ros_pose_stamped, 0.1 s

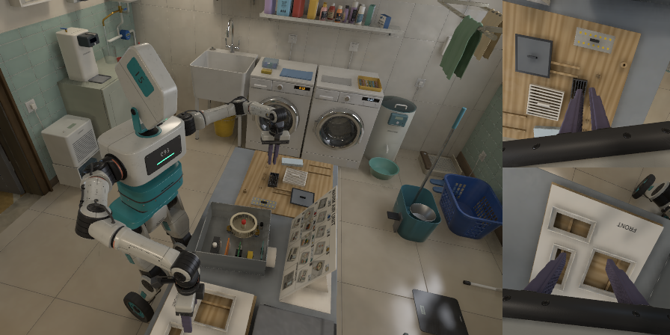R 581 -382 127, -1 0 -100, -48 88 1, 79. L 448 410 189, 0 1 -100, -79 -62 0, 13. Base. Camera 939 -738 1105, -37 70 -61, 86 51 7
right_pose: {position: {x: 0.5810, y: -0.3817, z: 0.1267}, orientation: {x: 0.248, y: -0.969, z: -0.003, w: 0.004}}
right_gripper: {position: 0.0791}
left_pose: {position: {x: 0.4476, y: 0.4098, z: 0.1885}, orientation: {x: -0.900, y: 0.436, z: 0.001, w: 0.003}}
left_gripper: {position: 0.0127}
base: {forward: 0.0000, left: 0.0000, turn_left: 0.000}

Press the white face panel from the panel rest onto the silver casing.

right_pose: {position: {x: 0.6040, y: -0.3769, z: 0.0932}, orientation: {x: 0.166, y: -0.986, z: 0.000, w: 0.000}}
left_pose: {position: {x: 0.4478, y: 0.4097, z: 0.1884}, orientation: {x: -0.900, y: 0.436, z: 0.001, w: 0.002}}
base: {forward: 0.0000, left: -0.0001, turn_left: 0.000}
